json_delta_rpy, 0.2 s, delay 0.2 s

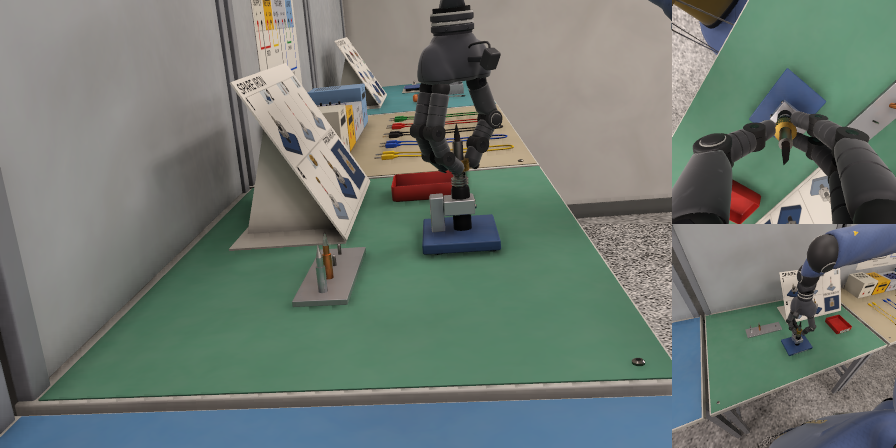R 532 -19 127, 0 -1 -100, 70 72 0, 18, tips 0 -21 176, 15 18 178, -15 20 177. Base. Camera 353 1046 337, 33 -91 -26, -95 -31 -11

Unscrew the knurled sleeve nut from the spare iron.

{"arm": {"position": {"x": 1.1, "y": 0.4, "z": 0.0}, "rotation": {"roll": 0.2, "pitch": 0.1, "yaw": 20.5}, "grip": 0.01, "thumb": {"thumb_x": 0.0, "thumb_y": 3.7, "thumb_z": -3.0}, "index": {"index_x": 0.0, "index_y": -2.7, "index_z": -1.4}, "middle": {"middle_x": 0.0, "middle_y": -2.8, "middle_z": -2.1}}}
